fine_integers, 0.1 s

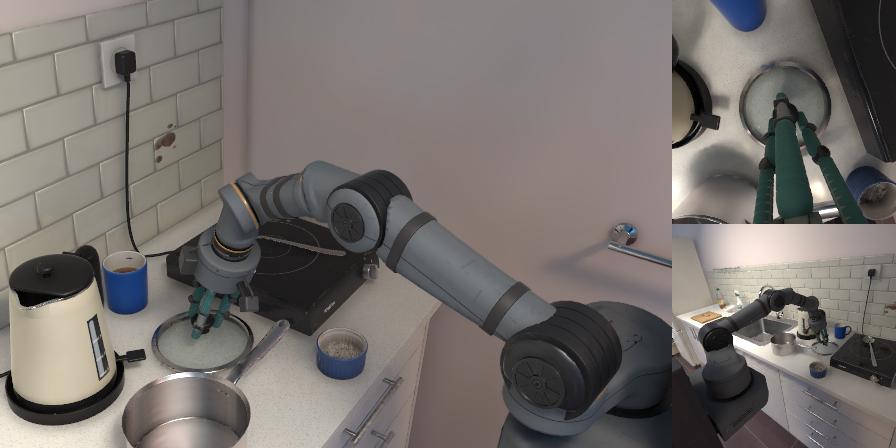R 713 29 53, 35 -7 -93, 27 -94 18, 38. Base. Camera 61 837 842, 39 -78 -49, -87 -49 8
71340,2892,5330,29296,4598,5188,3779,0,0,0

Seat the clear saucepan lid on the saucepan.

71340,2892,5730,29297,4599,5172,0,-6,0,0
